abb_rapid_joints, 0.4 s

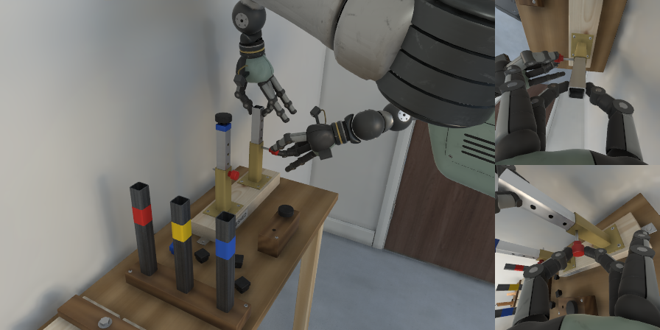R joints 73 47 -122 111 24 -22 -150, 575 -40 150, 66 65 -38, 25 -66 -71, 14, tips 0 -15 144, 23 88 141, 0 16 145, -23 88 141. L joints 106 5 -113 66 -66 26 -2, 633 -11 250, 2 -18 -98, 92 39 -5, 18, tips 0 18 144, 23 -88 141, 0 -17 146, -23 -88 141. Torso joints 784. Base. Camera -89 600 587, 69 -56 -47, -62 -79 3
T_ROB_R: MoveAbsJ [73.2,47.0,-121.5,111.4,23.5,-21.6,-150.4], vmax, fine, tool0;
T_ROB_R: g_MoveTo 13.7;
T_ROB_R: Set_thumb [0.0,-15.3,143.6];
T_ROB_R: Set_index [23.0,87.9,140.8];
T_ROB_R: Set_middle [0.0,16.1,145.3];
T_ROB_R: Set_ring [-23.0,87.9,140.8];
T_ROB_L: MoveAbsJ [105.5,5.4,-113.0,66.3,-65.8,26.3,-1.6], vmax, fine, tool0;
T_ROB_L: g_MoveTo 17.9;
T_ROB_L: Set_thumb [0.0,18.2,143.7];
T_ROB_L: Set_index [23.0,-88.3,140.5];
T_ROB_L: Set_middle [0.0,-17.4,145.8];
T_ROB_L: Set_ring [-23.0,-88.3,140.6];
Set_torso [784.1];
Set_base [0.0,0.0,0.0];

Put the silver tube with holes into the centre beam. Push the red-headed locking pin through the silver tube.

T_ROB_R: MoveAbsJ [74.6,43.9,-121.2,107.2,21.9,-20.9,-146.9], vmax, fine, tool0;
T_ROB_R: g_MoveTo 0.1;
T_ROB_R: Set_thumb [0.0,18.4,122.4];
T_ROB_R: Set_index [23.0,89.2,140.2];
T_ROB_R: Set_middle [0.0,-31.8,108.4];
T_ROB_R: Set_ring [-23.0,89.2,140.2];
T_ROB_L: g_MoveTo 3.1;
T_ROB_L: Set_thumb [0.0,-15.8,124.7];
T_ROB_L: Set_index [23.0,-89.4,140.0];
T_ROB_L: Set_middle [0.0,32.6,106.8];
T_ROB_L: Set_ring [-23.0,-89.4,140.1];
Set_torso [785.0];
